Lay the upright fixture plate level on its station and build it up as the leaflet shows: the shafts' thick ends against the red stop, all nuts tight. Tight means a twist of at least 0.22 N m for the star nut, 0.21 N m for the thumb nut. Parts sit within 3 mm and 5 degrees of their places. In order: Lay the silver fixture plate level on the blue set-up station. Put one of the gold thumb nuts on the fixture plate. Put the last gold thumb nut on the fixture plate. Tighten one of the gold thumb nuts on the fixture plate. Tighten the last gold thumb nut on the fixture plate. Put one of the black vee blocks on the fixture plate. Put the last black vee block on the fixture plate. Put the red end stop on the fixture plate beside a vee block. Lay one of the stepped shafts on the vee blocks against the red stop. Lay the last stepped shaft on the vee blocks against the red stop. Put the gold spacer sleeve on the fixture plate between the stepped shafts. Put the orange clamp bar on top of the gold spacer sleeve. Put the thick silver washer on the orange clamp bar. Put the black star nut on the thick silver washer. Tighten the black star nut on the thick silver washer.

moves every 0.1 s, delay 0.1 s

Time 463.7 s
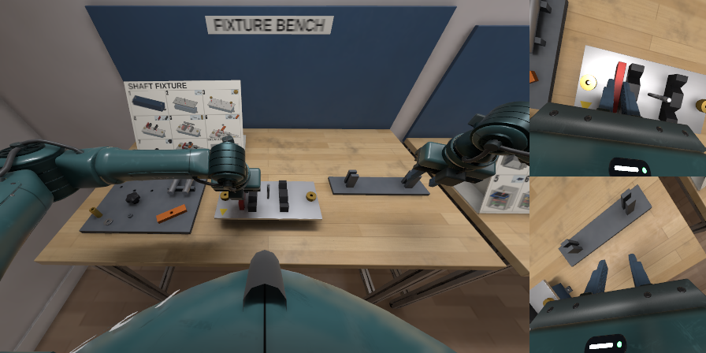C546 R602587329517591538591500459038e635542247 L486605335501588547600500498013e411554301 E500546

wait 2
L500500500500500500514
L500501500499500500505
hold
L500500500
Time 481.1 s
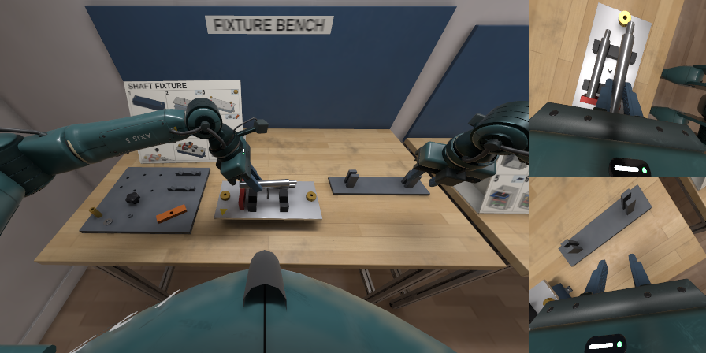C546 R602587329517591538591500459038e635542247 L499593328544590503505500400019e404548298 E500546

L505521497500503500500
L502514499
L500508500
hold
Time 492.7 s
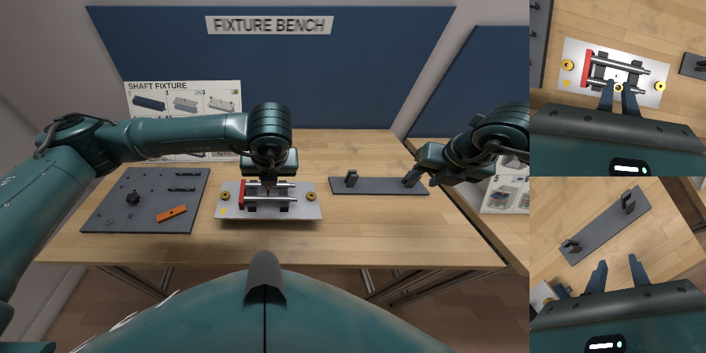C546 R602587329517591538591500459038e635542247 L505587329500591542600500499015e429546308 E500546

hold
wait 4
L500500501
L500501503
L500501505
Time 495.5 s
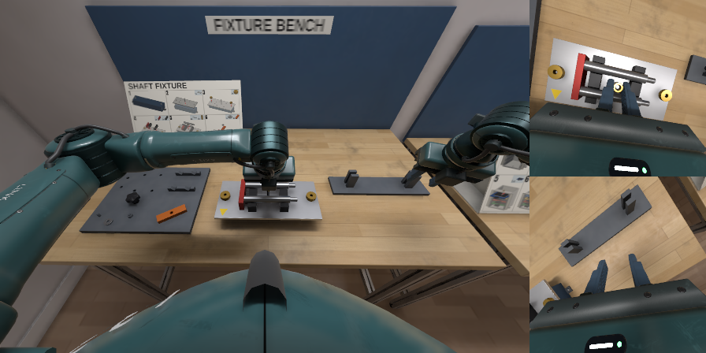C546 R602587329517591538591500459038e635542247 L505597334501591542600499499015e429551307 E500546

L500506500
L500506500
L500506500
L500505500
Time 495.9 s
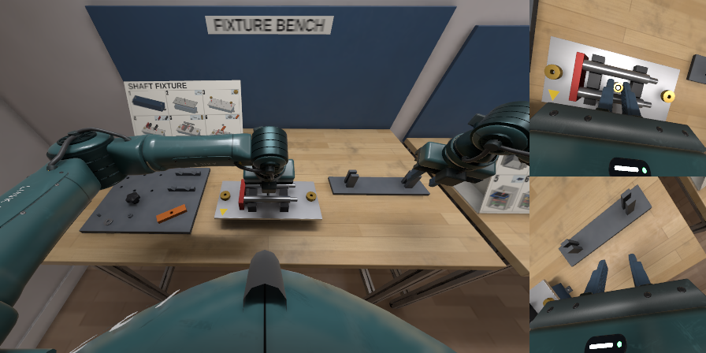C546 R602587329517591538591500459038e635542247 L505600334501591542600499499015e429553307 E500546

L500505500
L500505500
L500505500
L500505500
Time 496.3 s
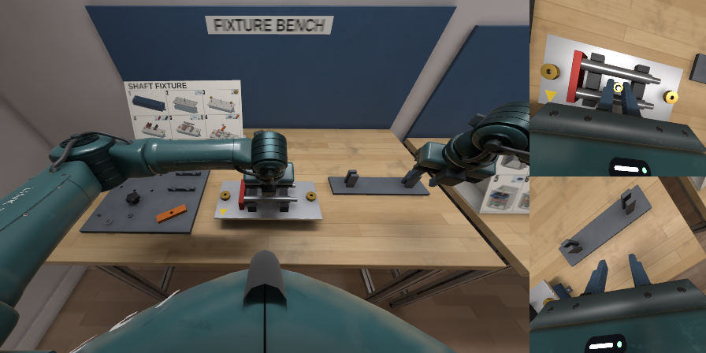C546 R602587329517591538591500459038e635542247 L505602334501591542600499499015e429554307 E500546

L500506500
L500506500
L500505500
L500505500
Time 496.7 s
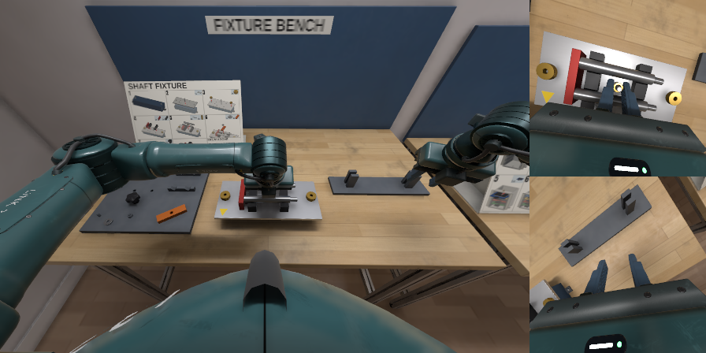C546 R602587329517591538591500459038e635542247 L505605334501591542600499499015e429555307 E500546

L500506500
L500506500
L500505501
L500503501
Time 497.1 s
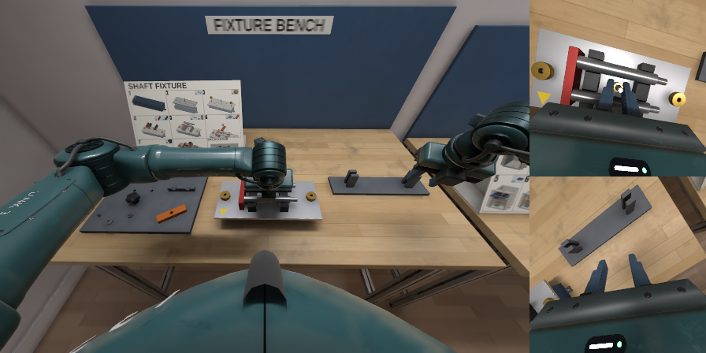C546 R602587329517591538591500459038e635542247 L505607334501591542600499499015e429556306 E500546

L500503500
L500500500
hold
hold
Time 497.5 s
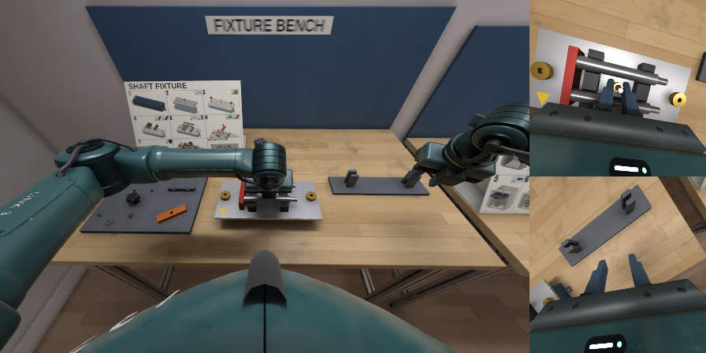C546 R602587329517591538591500459038e635542247 L505607334501590543600499499015e429557306 E500546

hold
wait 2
L500500500500499500514
L500500500500499500509
hold
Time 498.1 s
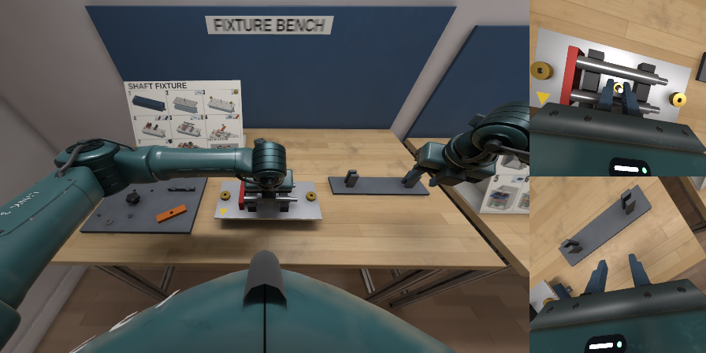C546 R602587329517591538591500459038e635542247 L505607334501591542600499500020e429556306 E500546

hold
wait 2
L500487500
L499474500500501500514
L494465500500503500500
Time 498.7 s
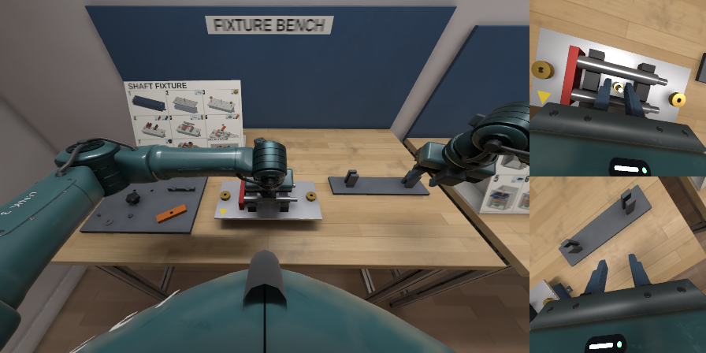C546 R602587329517591538591500459038e635542247 L505607334501591542600499500024e429556307 E500546

L486465498499506501500
L471477497499512501500
L458492496499517501500
L452499495499519500500
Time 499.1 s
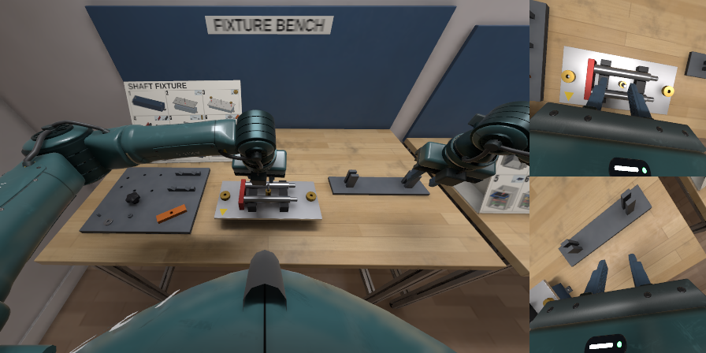C546 R602587329517591538591500459038e635542247 L498592333504591541599500490038e421549306 E500546

L452501494499520500500
L452501493499520501500
L452500494499519501500
L452500494499519501500e454491456
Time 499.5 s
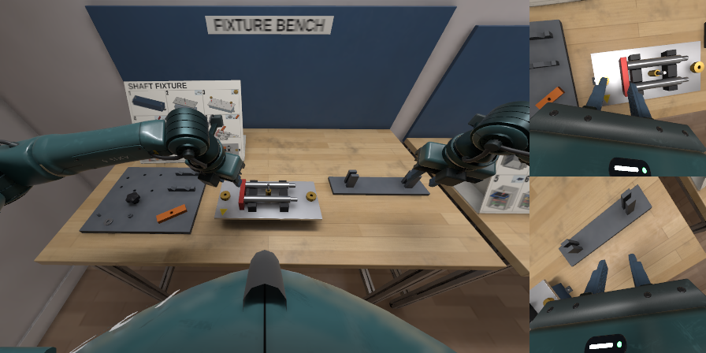C546 R602587329517591538591500459038e635542247 L480592331514591538593500464038e396548292 E500546

L452502494500520501500
L454508494500520501500
L455515494499519501500
L458523495499517500500
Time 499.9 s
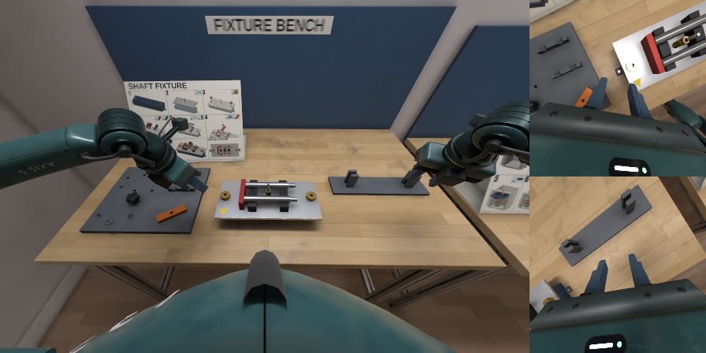C546 R602587329517591538591500459038e635542247 L459592329524592532579501439038e378546272 E500546

L463530495500515500500
L468534496500513501500
L471534497500512501500
L477530497500509501500
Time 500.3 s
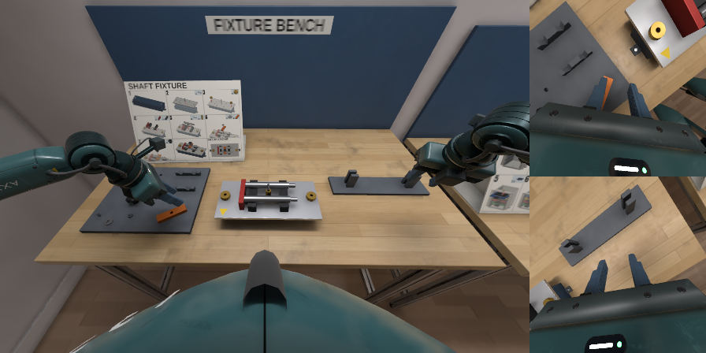C546 R602587329517591538591500459038e635542247 L440605326530592524560501420038e372547258 E500546

L483524497500507501500
L490517499
L496512500500502500500
L499507500
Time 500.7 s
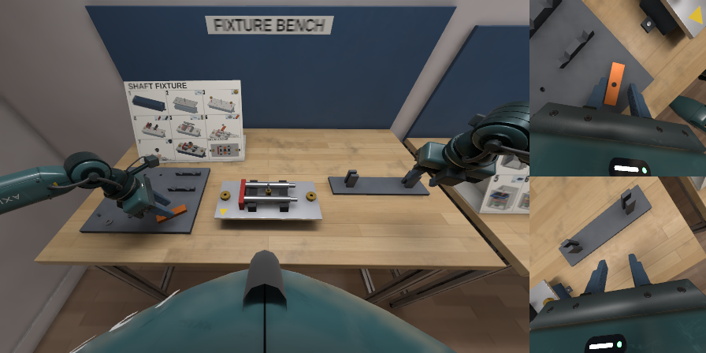C546 R602587329517591538591500459038e635542247 L432616325532593520551501414038e371548255 E500546

L500504500
hold
hold
hold
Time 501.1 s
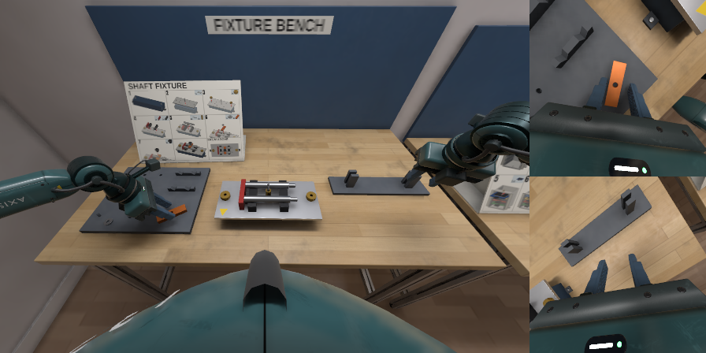C546 R602587329517591538591500459038e635542247 L432618325532592520551501414038e371548255 E500546

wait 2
L500505502499500499500
L499509503
L499510502
L500509501
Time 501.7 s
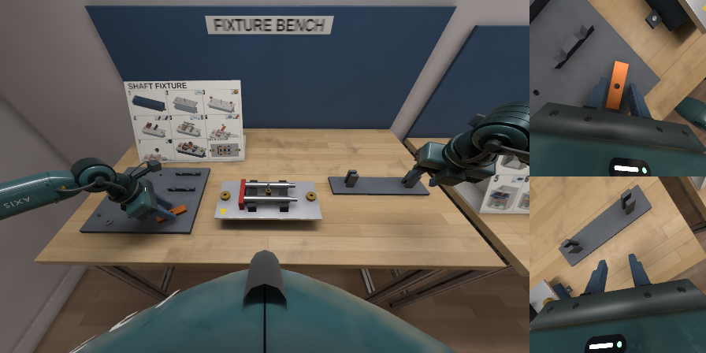C546 R602587329517591538591500459038e635542247 L432621326533592519551500414038e371549256 E500546

L501506500500501500500
L500502500
hold
L500499500500500500462
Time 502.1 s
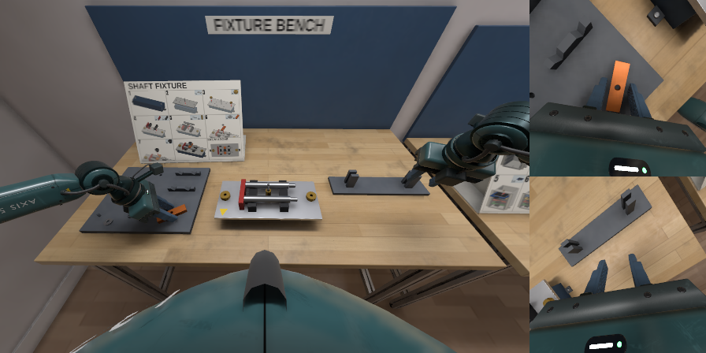C546 R602587329517591538591500459038e635542247 L432623326533592519550500413038e372550257 E500546

hold
L500500500
hold
hold
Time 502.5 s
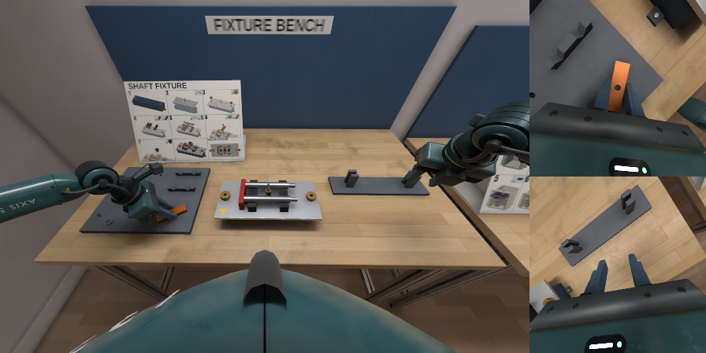C546 R602587329517591538591500459038e635542247 L432623326533592519550500413023e372550257 E500546

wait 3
L501490500500499500500
L504479501500498500500
L514469502500495500500
L523464503500491500500
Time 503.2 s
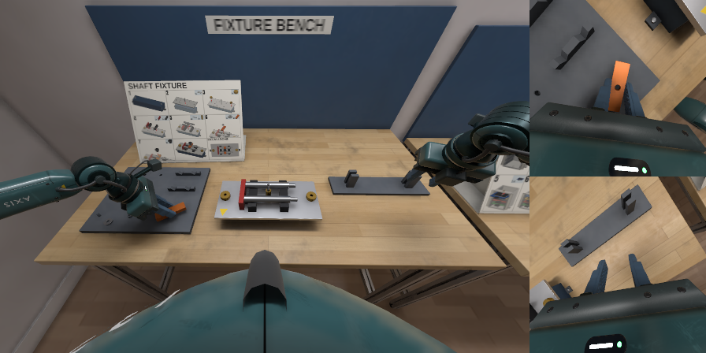C546 R602587329517591538591500459038e635542247 L433618326533592520551500414023e371549256 E500546

L529462503500489500500e505491516
L531462504500488500500e507493520
L533463504500487500500e510495525
L536468504500485499500
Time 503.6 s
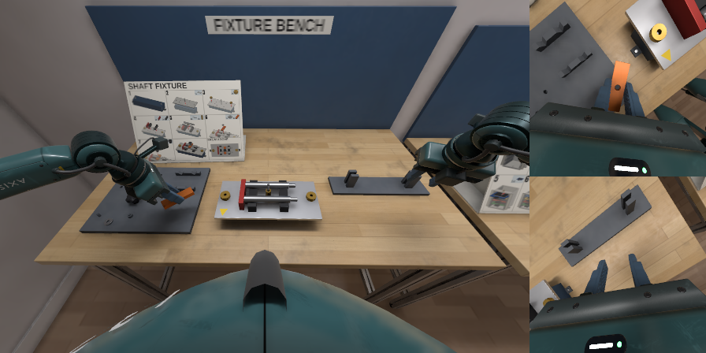C546 R602587329517591538591500459038e635542247 L444602328529592525564500423023e373546262 E500546

L539475505500484500500
L542482505500483500500
L542490505500483500500
L542496505500483499500
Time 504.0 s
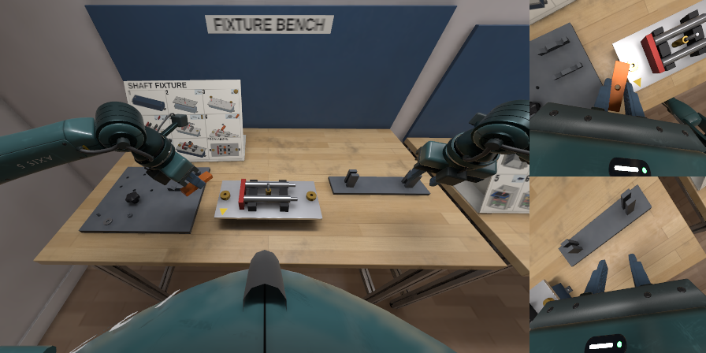C546 R602586329517591538591500459038e635542247 L459591329524592530578500437023e382545277 E500546

L543499506500482499500
L543500506500482500500
L542500505500482500500
L542500504500483500500
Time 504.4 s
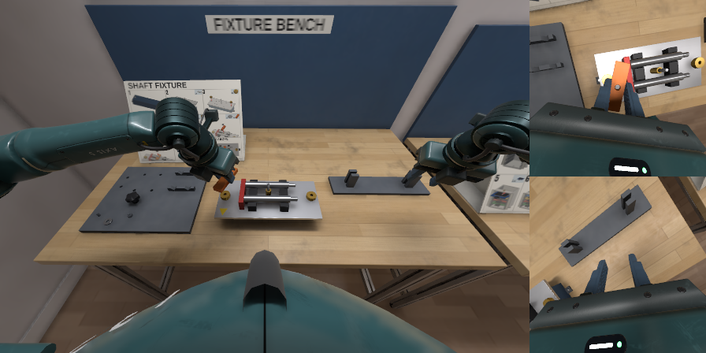C546 R602586329517591538591500459038e635542247 L478589332516592535592500460023e399546294 E500546

L540500504500484500500
L538499504500484500500
L532500503501487500500
L525502502501490500500
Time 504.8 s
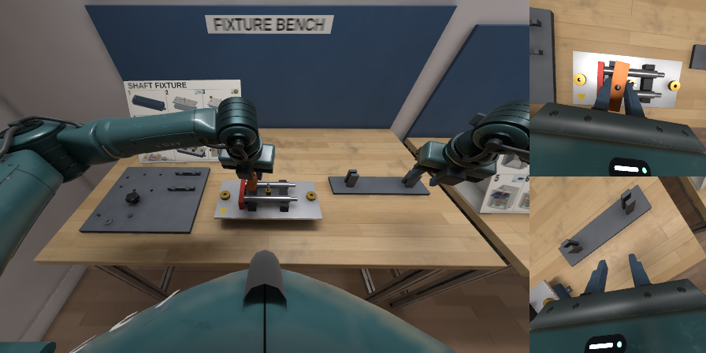C546 R602586329517591538591500459038e635542247 L497589334505592538599500488023e420546305 E500546

L515505502500494499500
L507507501500497499500
L502506500
L500504500
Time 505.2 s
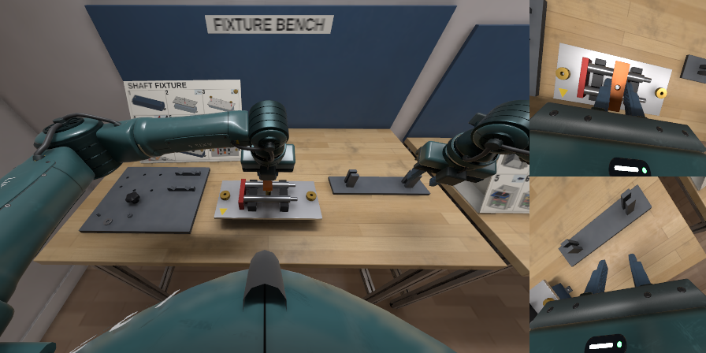C546 R602586329517591538591500459038e635542247 L505591334501592539600500498023e429547308 E500546

hold
hold
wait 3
L501501499
L501503499
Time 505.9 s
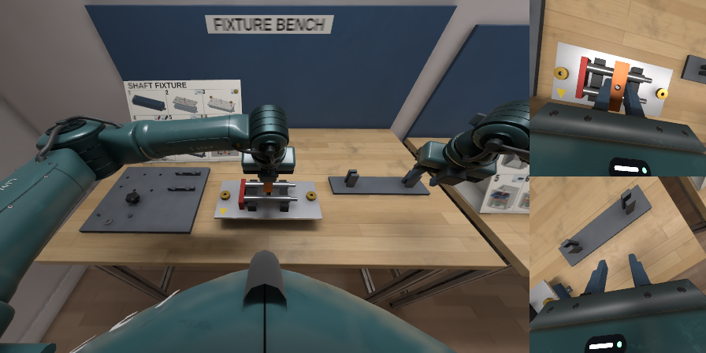C546 R602586329517591538591500459038e635542247 L505592334501592539600499498023e429548308 E500546

L501504499499500501500e501499500
L500505499e500499500
L500505499
L500505500
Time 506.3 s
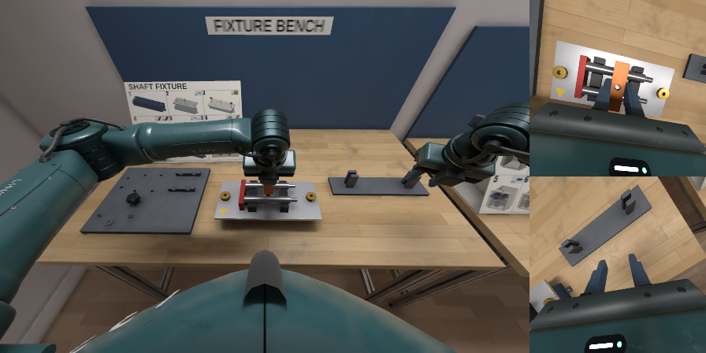C546 R602587329517591538591500459038e635542247 L505594334501592538600500498023e429549308 E500546

L501504500
L500505500
L500505500
L500505500
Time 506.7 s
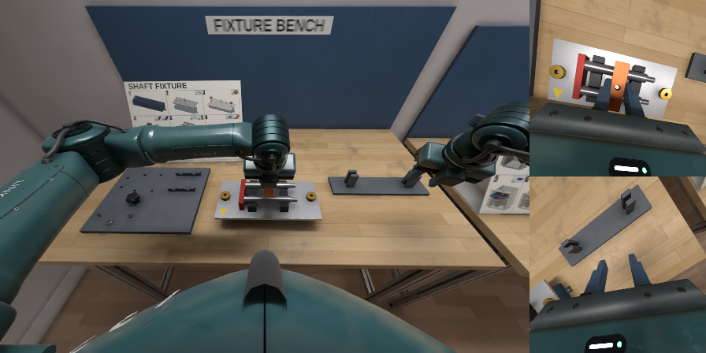C546 R602587329517591538591500459038e635542247 L505597334501592538600500498023e429549308 E500546

L500505500
L500505500
L500505500
L500505500
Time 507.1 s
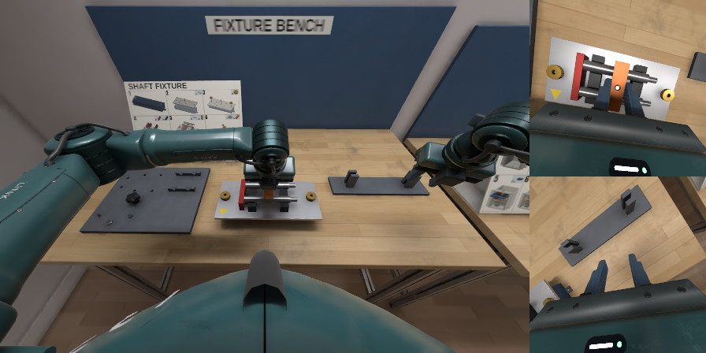C546 R602587329517591538591500459038e635542247 L505599334501592538600500498023e429551308 E500546

L500505500
L500505500
L500505500
L500505500
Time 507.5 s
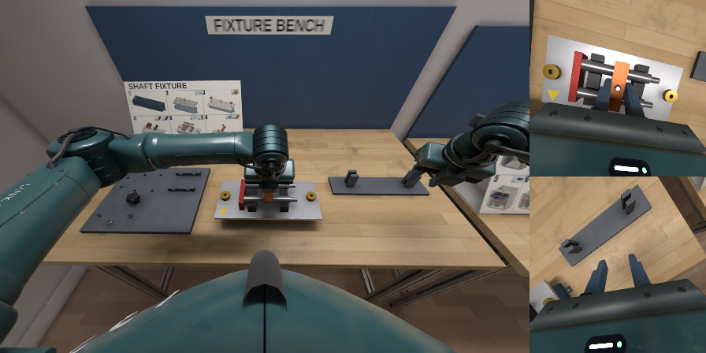C546 R602587329517591538591500459038e635542247 L505601334501592538600500498023e429552307 E500546

L500504500
hold
L500500500500500500500
hold
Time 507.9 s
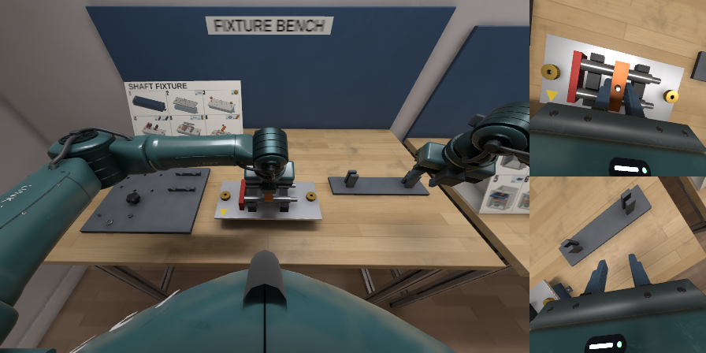C546 R602587329517591538591500459038e635542247 L505602334501592539600500498023e429552307 E500546

hold
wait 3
L500500500500500500514
L500500500500500500509
hold
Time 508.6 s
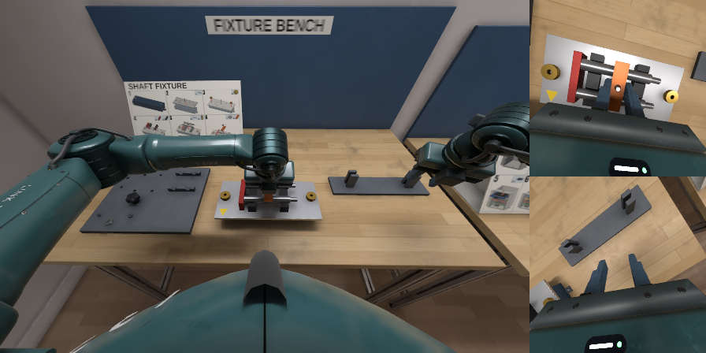C546 R602587329517591538591500459038e635542247 L505602334501592539600500498026e429552307 E500546

hold
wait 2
L500487500
L497474500500500500505
L482474498500497500500
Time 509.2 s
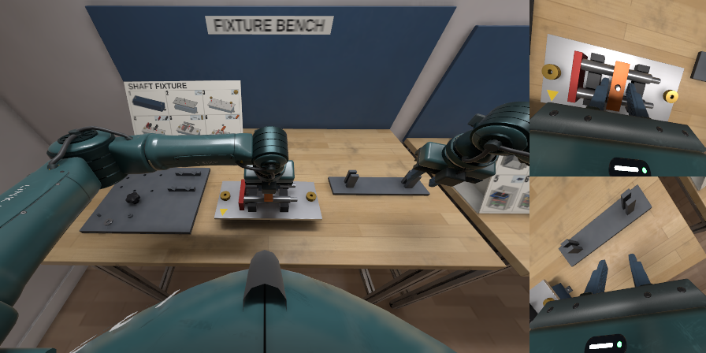C546 R602587329517591538591500459038e635542247 L505600334501592539600500498032e429551307 E500546

L464484496500495500500
L453492495500493500500
L449498494500492500500
L448500494500492501500
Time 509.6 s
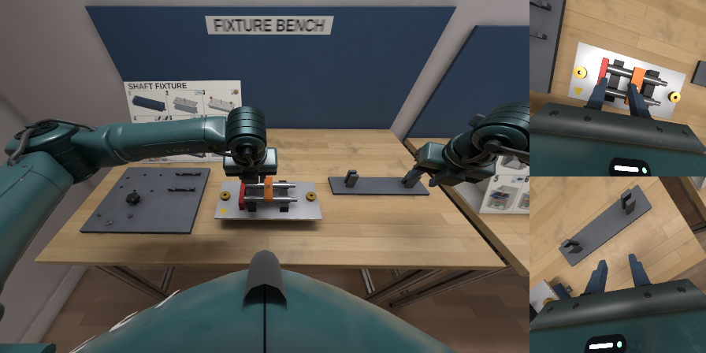C546 R602587329517591538591500459038e635542247 L495592333499592539600500503037e418548305 E500546

L447500495500493501500
L447500495500493500500
L448500494500492500500
L448500494500492501500
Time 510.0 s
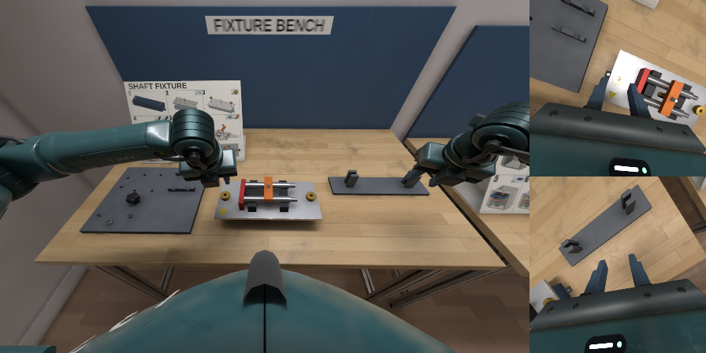C546 R602587329517591538591500459038e635542247 L469592330494592539599500516037e398548294 E500546

L448500494499492501500e463493464
L448500494499492500500e466492461
L448500494500492500500e470494459
L448501494500493500500e474496457
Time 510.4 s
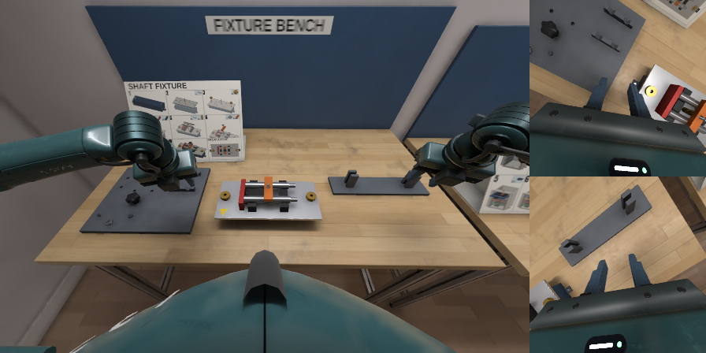C546 R602587329517591538591500459038e635542247 L446592328489592538596500528037e382545278 E500546

L448500494500492501500e476493457
L448500494501492501500
L449502495501493500500
L449507495500493500500
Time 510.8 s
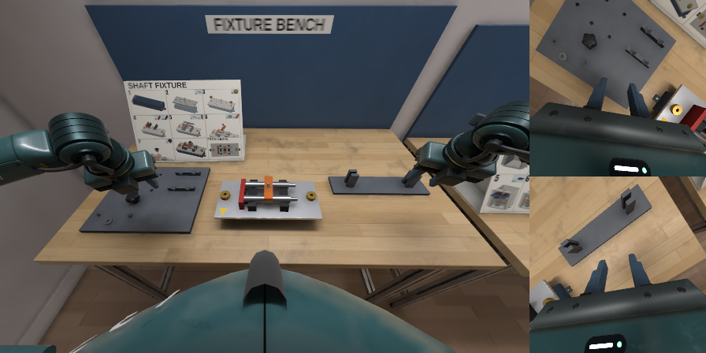C546 R602586329517591538591500459038e635542247 L423591325484592537592500539037e372542259 E500546

L451515494500492500500
L455523495500493500500
L459530496500494501500
L464534496500495501500
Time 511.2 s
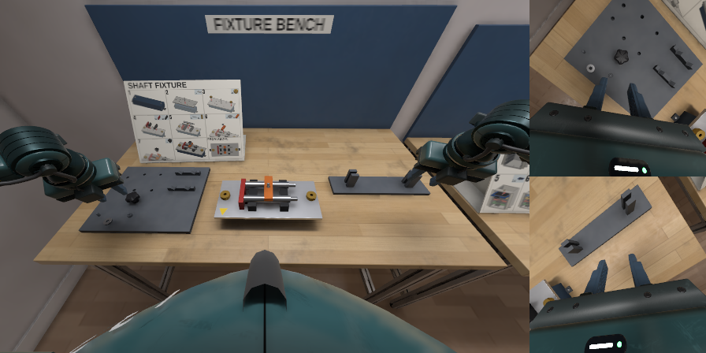C546 R602586329517591538591500459038e635542247 L402597323481592535588500548037e368541243 E500546

L469535496500495500500
L475531497501496500500
L481526498501497500500
L489519499
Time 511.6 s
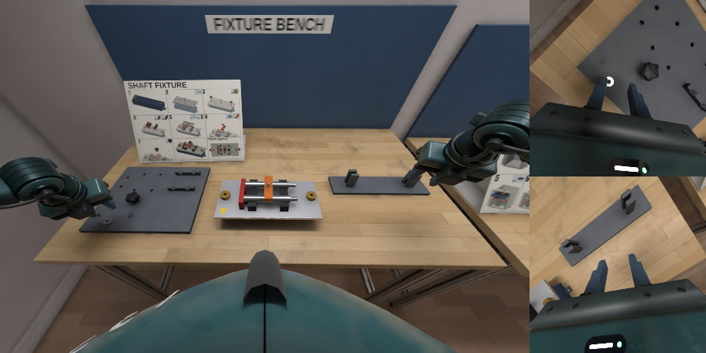C546 R602586329517591538591500459038e635542247 L388612322478592534584500554037e367541238 E500546

L496512500
L499507500
L500504500
hold
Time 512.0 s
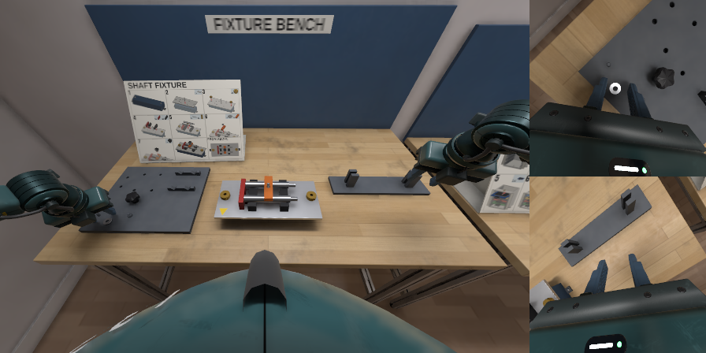C546 R602586329517591538591500459038e635542247 L385618321478592534583500555037e367542238 E500546

hold
hold
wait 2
L500504499500499501500
L500507498
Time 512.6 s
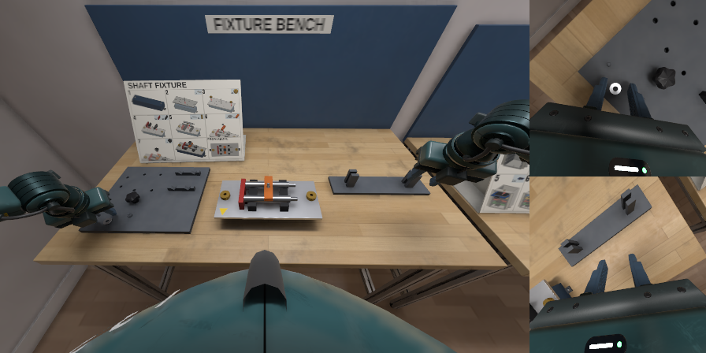C546 R602586329517591538591500459038e635542247 L385619321477591534583500556037e367542239 E500546

L500508498
L500507499
L500505500
hold
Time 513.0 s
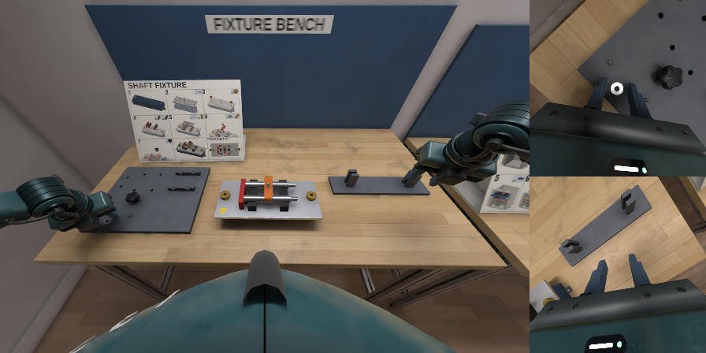C546 R602586329517591538591500459038e635542247 L385622321477591533583501556037e367542239 E500546

L500500500
L500500500500500500463
hold
hold
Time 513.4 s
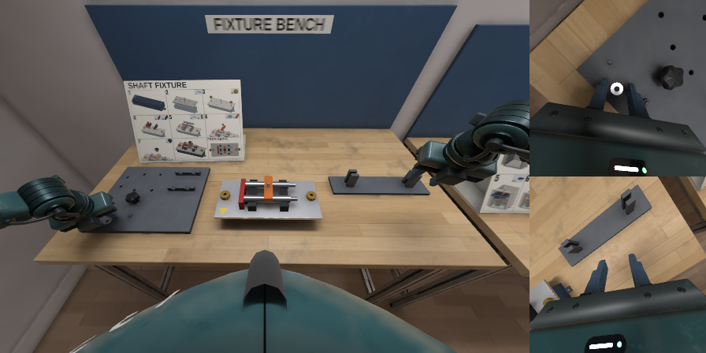C546 R602586329517591538591500459038e635542247 L385622321477591533583501556028e367542240 E500546

hold
hold
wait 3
L502488500
L506476500500501500500
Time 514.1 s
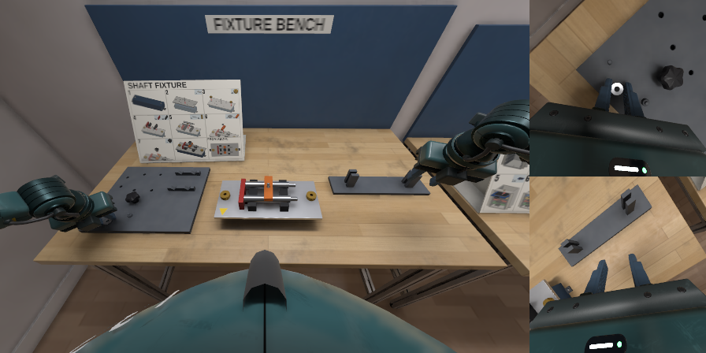C546 R602586329517591538591500459038e635542247 L385622321477591533583501556021e367542240 E500546

L517466501500504500500
L528461503500506500500
L533458503500507500500
L536459503500508500500
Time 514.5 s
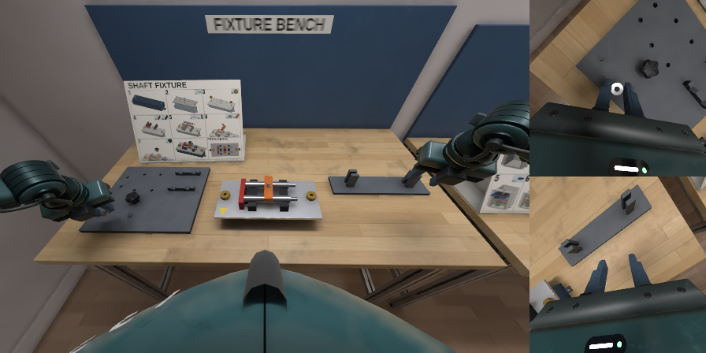C546 R602586329517591538591500459038e635542247 L392609321478591535585501552021e367541238 E500546

L540464504499508500500e501499520
L545470505499509500500e503499528
L550479506500510499500
L553488505500511500500
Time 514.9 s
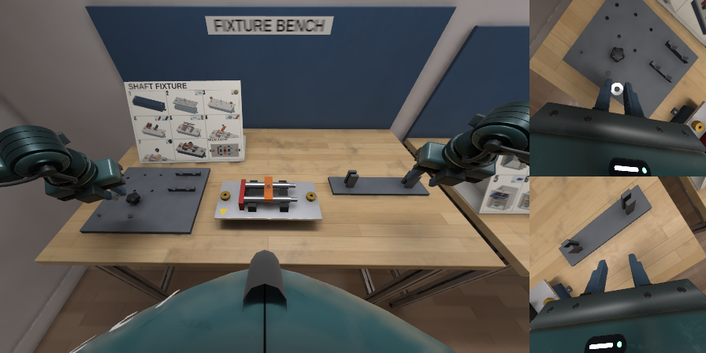C546 R602587329517591538591500459038e635542247 L410593323483591537591501541021e368541247 E500546

L554495505500512500500
L555499506500512500500
L556500505500512499500e522503545
L556500505500512499500
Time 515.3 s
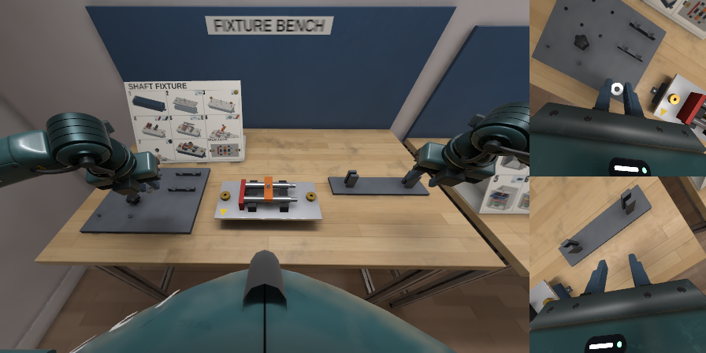C546 R602587329517591538591500459038e635542247 L433590325489591539597501524021e374544265 E500546

L555500505500512499500
L555500505500512500500
L556500505500512500500
L556500505500511500500
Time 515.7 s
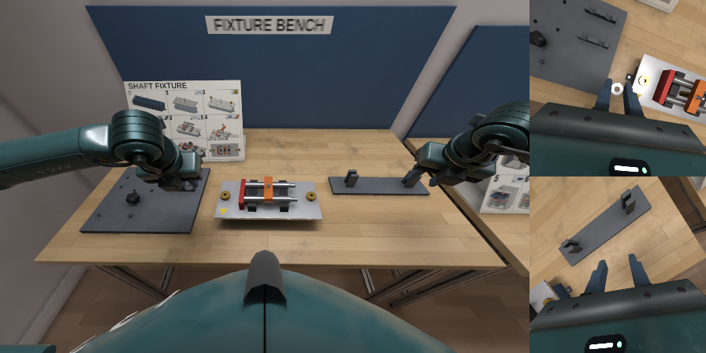C546 R602586329517591538591500459038e635542247 L458590327497591540600500507021e387545284 E500546

L555499505500511499500
L555499505500512499500e540499528
L554499505501512499500
L552500505501511499500
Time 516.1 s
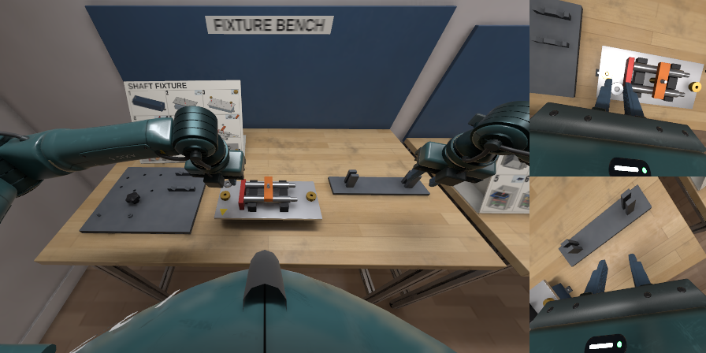C546 R602587329517591538591500459038e635542247 L482590329504592540599500489021e405547298 E500546

L545501503500509500500
L536501502500508500500
L522504502500505499500
L509508501
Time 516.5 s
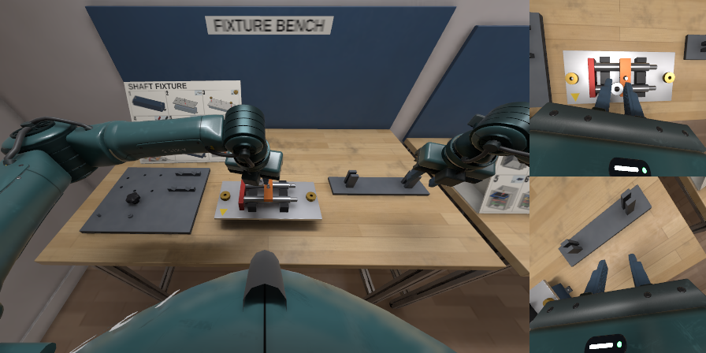C546 R602587329517591538591500459038e635542247 L502590331510591539597500475021e421547306 E500546

L502507500
L501504500
L501501500500501500500
hold
